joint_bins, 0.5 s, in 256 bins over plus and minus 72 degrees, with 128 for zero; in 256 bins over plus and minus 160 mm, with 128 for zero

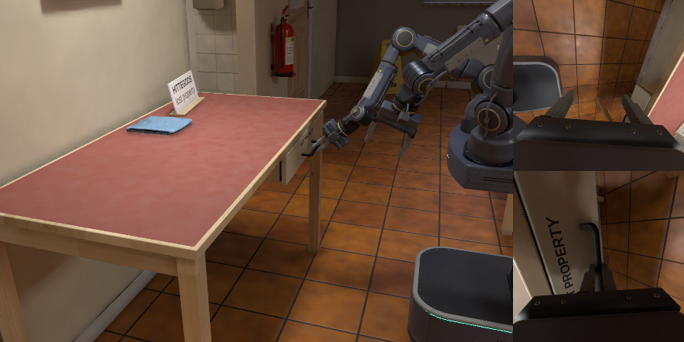R joints -6 68 2 89 -142 33 44, 663 -90 698, 76 0 -65, -65 -1 -76, 12. L joints -35 -1 -66 120 4 39 -129, 366 356 890, 34 -18 -92, 94 0 34, 90. Torso joints 422. Base. Camera 261 1709 1364, 32 -87 -38, -94 -34 -2

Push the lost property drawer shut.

128 129 127 125 130 126 126 0 128 128 128 128 128 128 128 210 128 128 128 128
